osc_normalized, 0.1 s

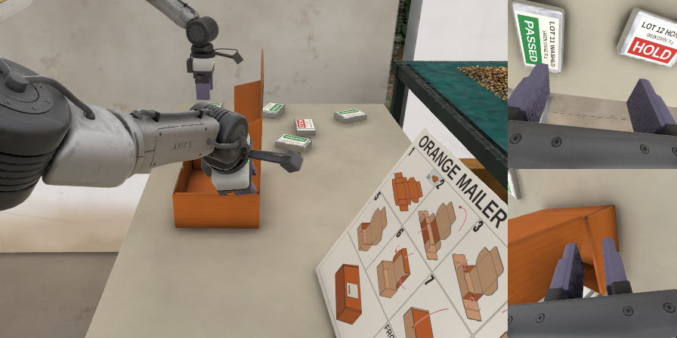R 473 -182 141, 30 57 -77, -11 -78 -62, 24. L 432 475 94, 0 0 -100, -14 -99 0, 86. Base. Camera 390 -912 539, 12 88 -46, 99 -13 1

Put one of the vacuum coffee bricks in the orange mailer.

[0.000, 0.000, 0.000, 0.000, 0.000, 0.000, 0.50, 0.022, 0.142, -0.046, 0.000, 0.000, 0.000, -0.83, 0.000, 0.000, 0.000]
